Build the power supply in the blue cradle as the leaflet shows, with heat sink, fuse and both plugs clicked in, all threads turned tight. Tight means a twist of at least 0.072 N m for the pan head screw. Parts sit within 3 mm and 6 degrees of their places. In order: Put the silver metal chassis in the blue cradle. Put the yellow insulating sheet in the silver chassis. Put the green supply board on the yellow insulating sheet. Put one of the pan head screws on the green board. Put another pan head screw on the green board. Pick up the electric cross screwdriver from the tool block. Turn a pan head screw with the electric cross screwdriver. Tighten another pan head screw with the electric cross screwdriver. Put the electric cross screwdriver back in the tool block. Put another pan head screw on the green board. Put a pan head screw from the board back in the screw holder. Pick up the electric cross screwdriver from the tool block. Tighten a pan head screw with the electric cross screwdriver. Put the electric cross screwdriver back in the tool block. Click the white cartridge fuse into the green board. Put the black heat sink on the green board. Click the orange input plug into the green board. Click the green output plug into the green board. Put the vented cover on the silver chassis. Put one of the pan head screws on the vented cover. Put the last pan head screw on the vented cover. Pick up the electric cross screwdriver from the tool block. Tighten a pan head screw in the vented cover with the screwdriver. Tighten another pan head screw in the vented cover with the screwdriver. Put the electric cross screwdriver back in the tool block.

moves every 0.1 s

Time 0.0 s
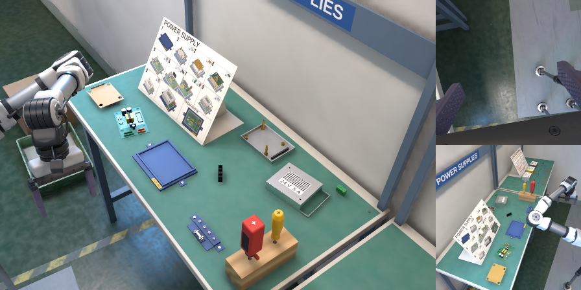C544 R413714414511594469419490442110e397689517

hold
B500498500
B502493500
B503486500
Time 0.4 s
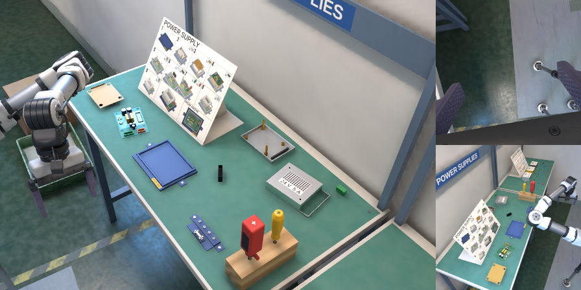C544 R414713413511594469419490442110e397689517

B505479500
B507473500
B508468500
B509463500
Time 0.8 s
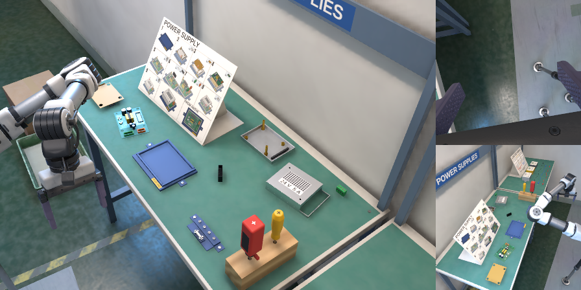C544 R422714405511594469419490442110e405689509

B509460500
B510458500
B510457500
B510458500
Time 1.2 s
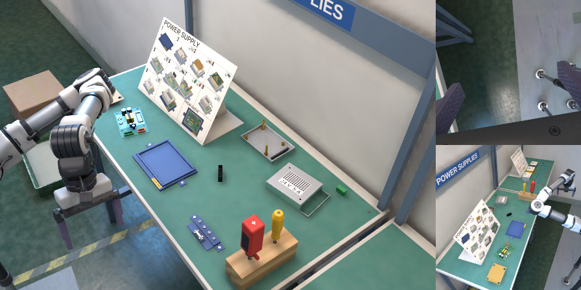C544 R434714391511594469419490442110e417689496

B510460500
B509463500
B508466500
B507471500
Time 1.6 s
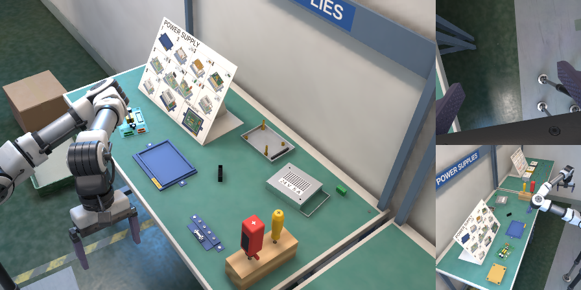C544 R445714380511594469419490442110e427689484

B506477500
B504484500
B502491500
hold
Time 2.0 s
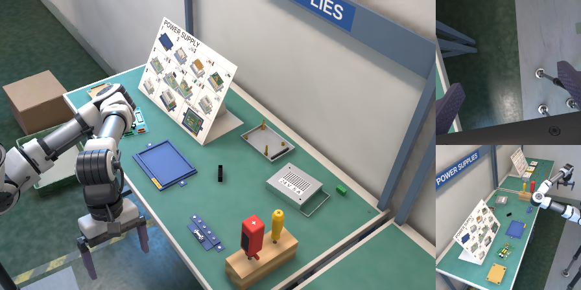C544 R449714375511594469419490442110e433689478

hold
hold
hold
hold
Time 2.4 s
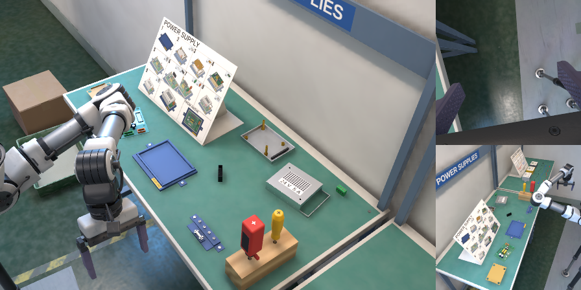C544 R449714376511594469419490442110e433689479

R506499513499497499460
R513499527499494498460
R520503540498492498460
R523508545498491497500
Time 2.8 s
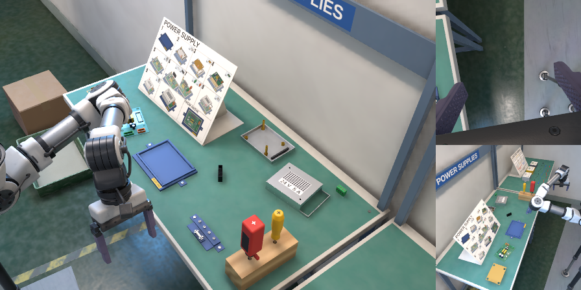C544 R455714387516593468424490436096e427692486

R525512549498490497460
R525512550498489497460
R525512550498489497460e469523526
R524513550499489496500e469525524
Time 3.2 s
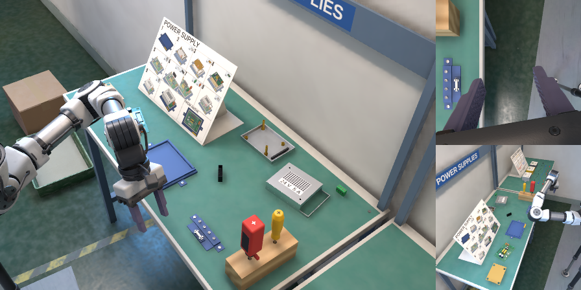C544 R465719408525591468434491425050e414701499

R525513550499489496500
R525513550499488496500
R525513550499488495500
R525513550499488495500
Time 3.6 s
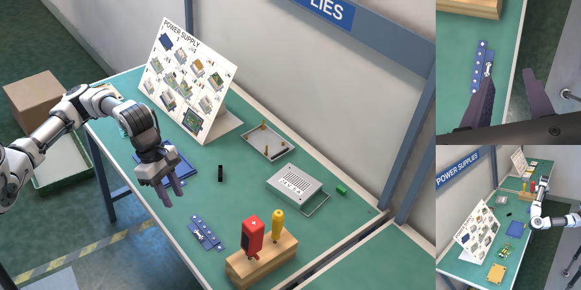C544 R475725429536589471447494415034e401710506

R525512551499487495500
R525512551499487495500
R524512551499487495500
R524513551500486495500
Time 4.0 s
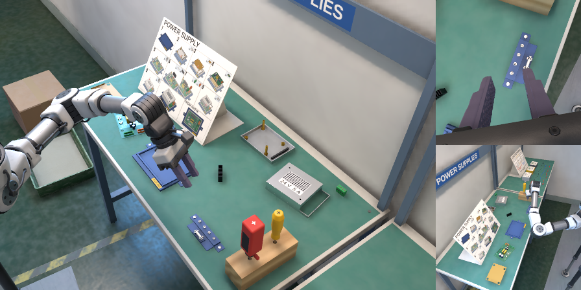C544 R485730450546586477463495407034e391717510

R525513551500486495500
R525512551500487495500e488516502
R525512552500488495500
R525512551500488495500
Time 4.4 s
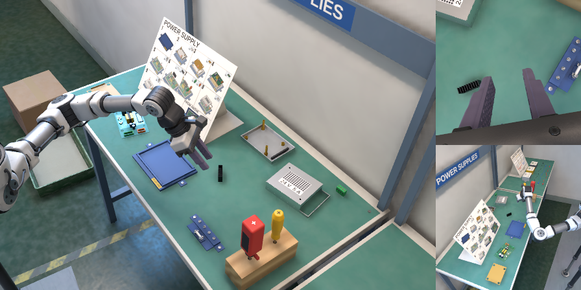C544 R496735471555582486480496402034e386722511

R524512551501488495500
R524512552501488495500
R524513552501489496500
R524513551501489496500
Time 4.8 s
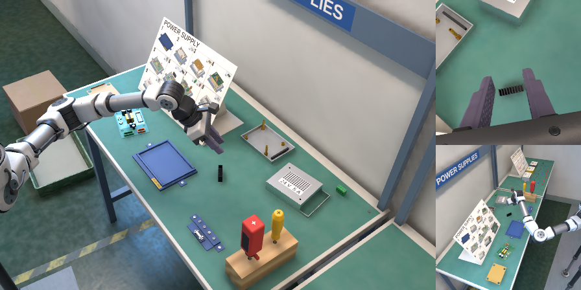C544 R505740493561579496496498400034e385725510

R525513550501489496500
R526514550502490496500
R528517548502491496500
R529519543501491496500
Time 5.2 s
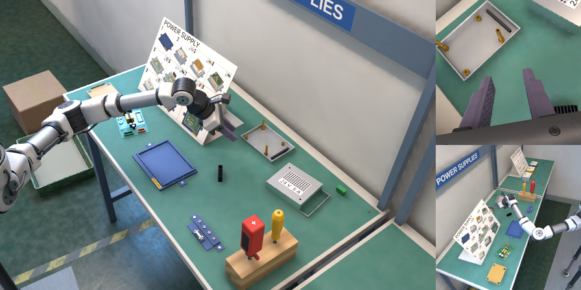C544 R516747513565576506510500401034e390727509

R526520531501493497500
R522518519501496498500
R514511508
hold
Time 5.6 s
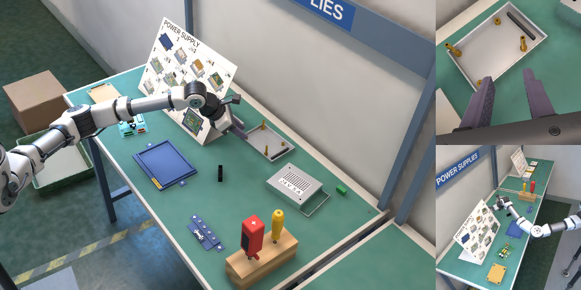C544 R523753521566575510515500401034e396729506

R501500500
hold
R502501499
R509504496
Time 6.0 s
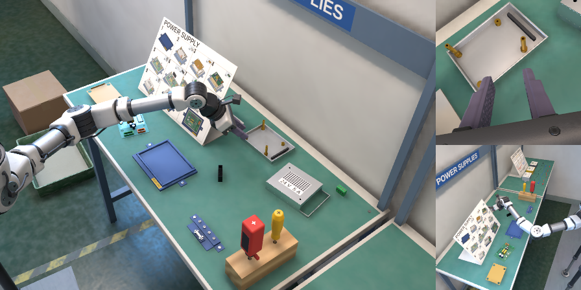C544 R524754521566574510515500401034e396729506

R518509493
R527514489
R531516489501501499500
R529517491
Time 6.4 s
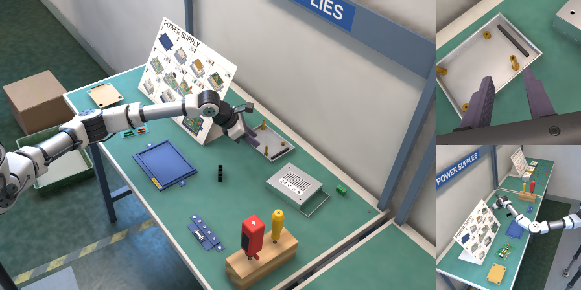C544 R535759517566574510514500401034e405729502

R525517495
R520517499500500500500
R516516501
R511512502
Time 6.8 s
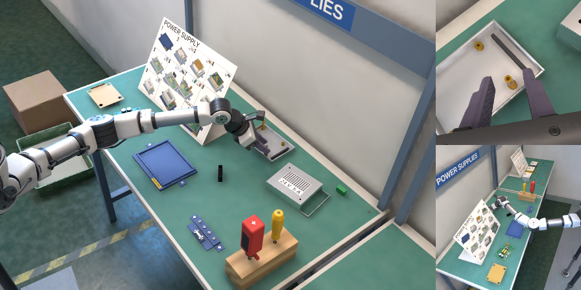C544 R543766516566574510514500401034e414730497

R508509501
hold
R502502500
hold
R500500500500500500466
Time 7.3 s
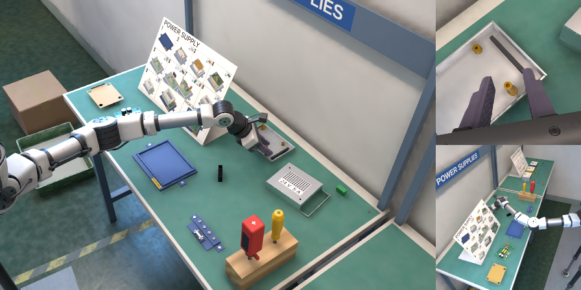C544 R544768517566574510514500401034e416730495

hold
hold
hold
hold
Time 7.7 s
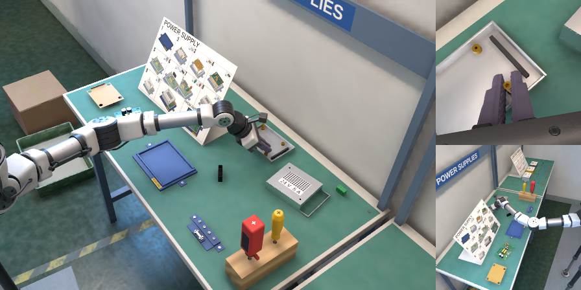C544 R544768517566574510514500401008e416730495

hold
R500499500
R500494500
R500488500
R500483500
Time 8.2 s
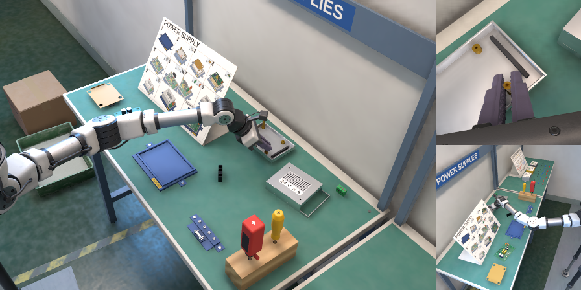C544 R544765516566574509514500401009e416729495

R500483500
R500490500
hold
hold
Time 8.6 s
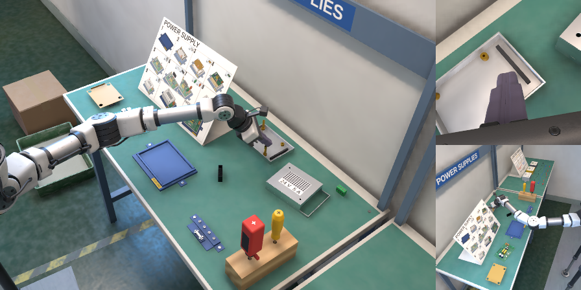C544 R544762516566574510514500401000e416727496

hold
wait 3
R500500500500500500534
hold
hold
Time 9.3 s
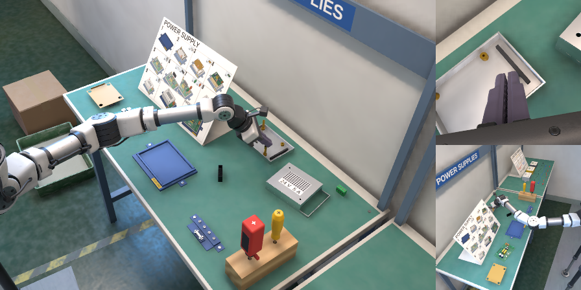C544 R544762516566574510514500401009e416727496

hold
hold
hold
R500504500
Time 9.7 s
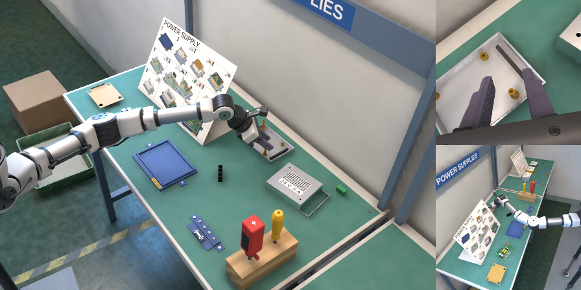C544 R544762516566574510514500401034e416727496

R499510500500501500500
R499515500500502500500
R499517500500502500500
R499513499
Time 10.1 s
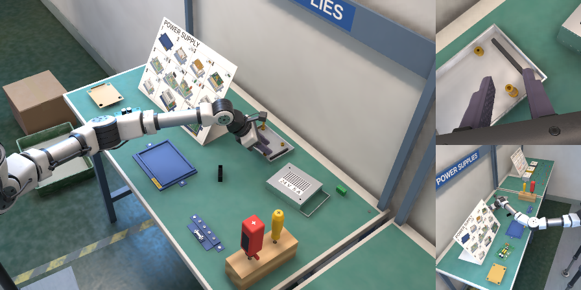C544 R544768516567574508512500401034e416730495

hold
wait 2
R500500500500500500466
hold
hold
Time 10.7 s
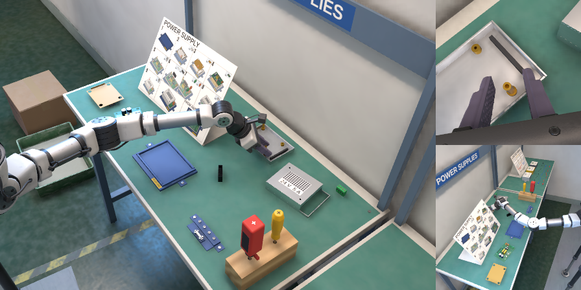C544 R544769516567574508512500401034e416731495

hold
hold
hold
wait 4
R500497500
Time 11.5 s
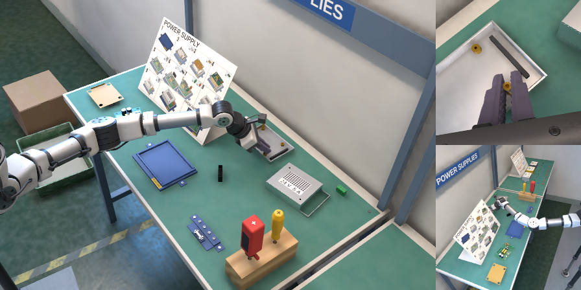C544 R544769516567574508512500401008e416731495

R500491500
R500485501
R500483500
R500486500
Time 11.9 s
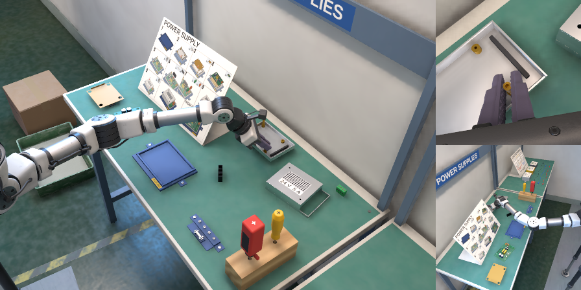C544 R544764516567574508512500401008e416729496

hold
hold
hold
R493489496
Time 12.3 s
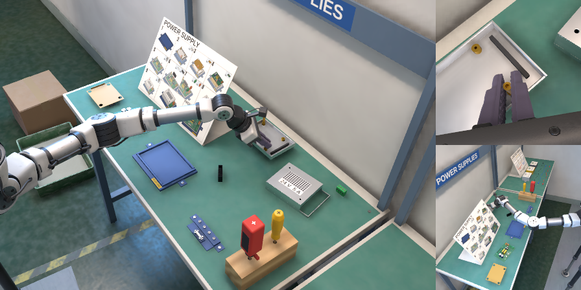C544 R544762516567574508512500401008e416728496

R483479490
R470477482
R460485476500501500500
R455491472
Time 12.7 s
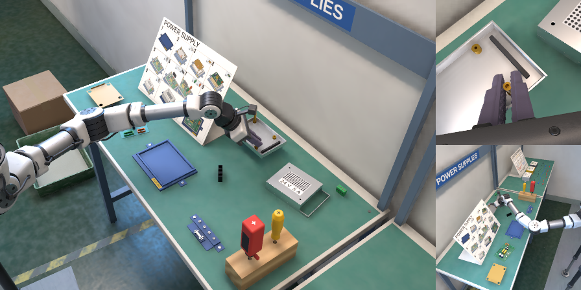C544 R533755510567574508512501401008e404728503

R453495471
R452497471
R452499472
R452500473
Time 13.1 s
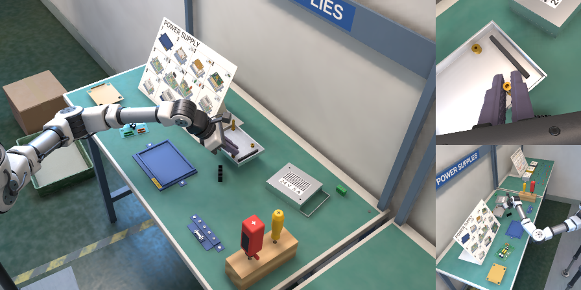C544 R514753498567574508512500401008e388732508

R451500474
R449499478e460514503
R447499484500501500500
R446499494
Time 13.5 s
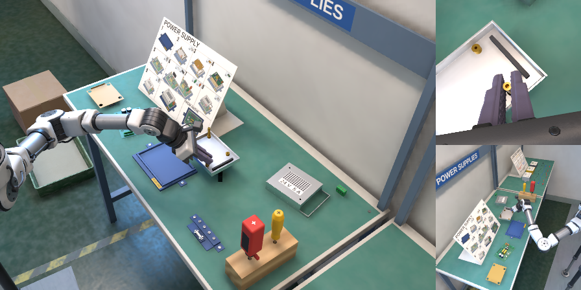C544 R493753489567574508511500401008e371738510

R447499503500501501500
R449498514
R450498520500501501500
R450502515500501500500
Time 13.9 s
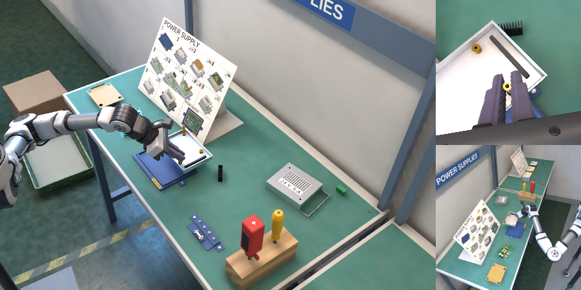C544 R472753493567574507510500401008e350740508

R453507506
R468516500500501500500
R485523499
R496518499
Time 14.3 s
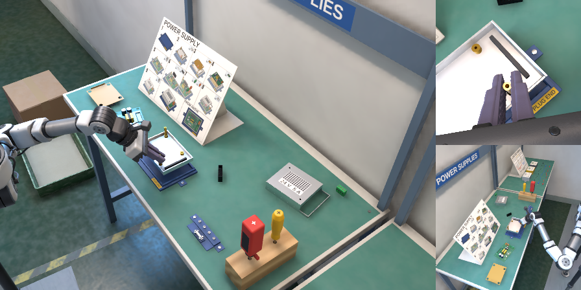C544 R458758495567574506509500400008e334746501

hold
R499500500
hold
hold
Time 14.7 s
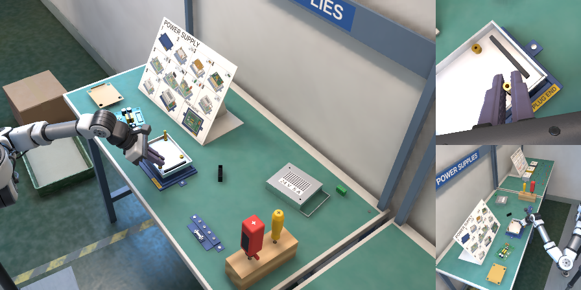C544 R458761494567574506509500400008e334747501

R500504499
R499509498
R499510498
R500508499
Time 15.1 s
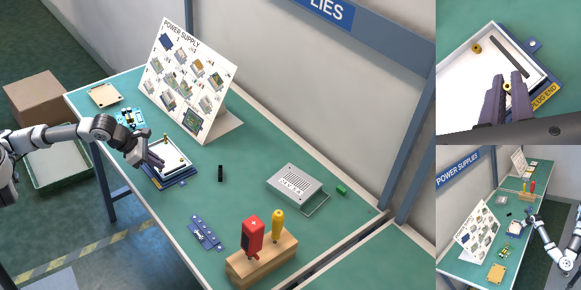C544 R458764494567574506509500400008e333749500

R500506500
R500506500
R499506500
R500506500500500500512
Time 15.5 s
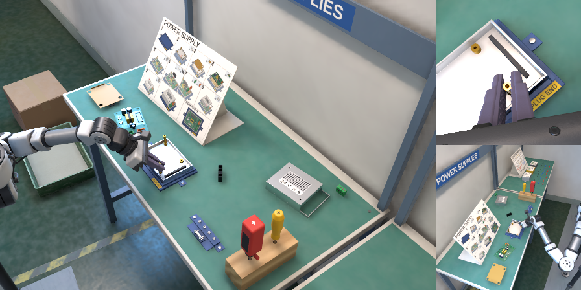C544 R457766494567574507509501400008e332750499

R500505501
hold
R501502500
hold
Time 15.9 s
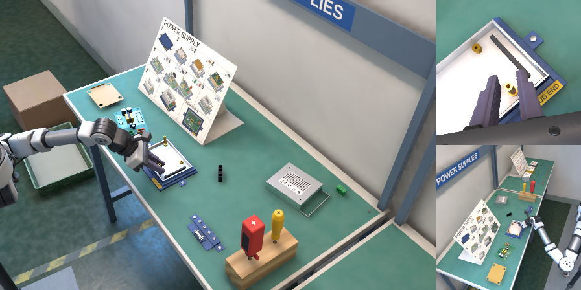C544 R458767494567574507509501400020e332751498

hold
hold
R492491499
R483481499
R478474500
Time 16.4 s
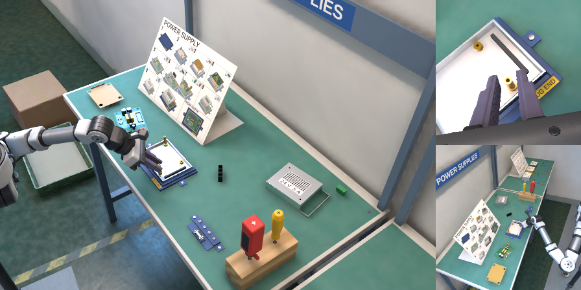C544 R454763493567574507509501400020e330749498

R476473504500499500500
R474476514500498500500
R470481525500497501500
R468487535499496501500
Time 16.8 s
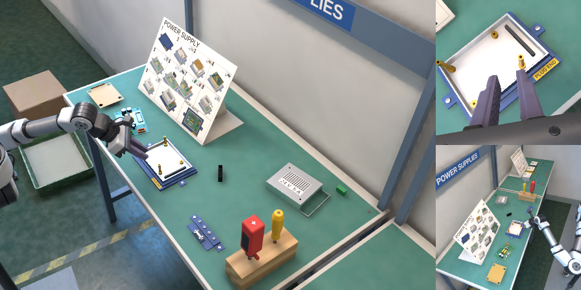C544 R443754499567574509512501401020e320744496

R467492542499494500500
R466497546500494500500
R466499547500494501497
R466499547500493501497
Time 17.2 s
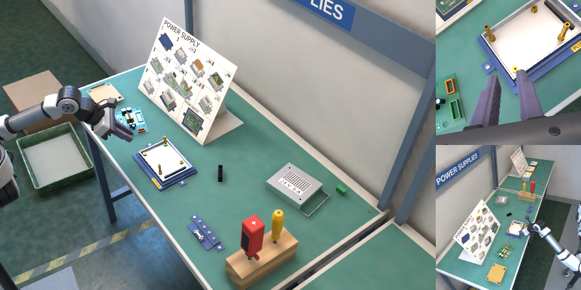C544 R429751517565574513520500402020e310742489

R467499547500493501500e487500489
R467499547500493500500
R467499547500493500500
R466499548500492501500
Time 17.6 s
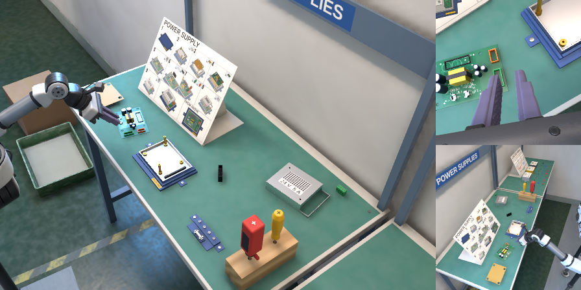C544 R416751536563575519529500404017e305742485

R466499547500492501500
R466499547500492501500
R466499547500492501500
R466499547500492501500
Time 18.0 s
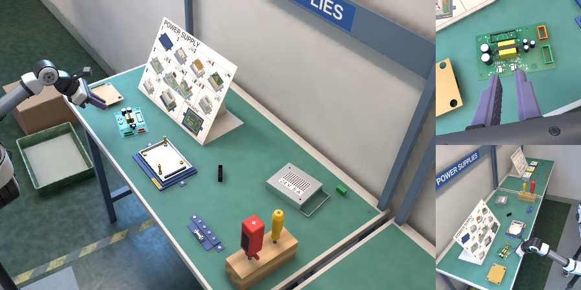C544 R401750556560576526540500408017e303739484

R466499547500492500500
R467499547501493500500
R467498547501493501500
R467499547500493501500
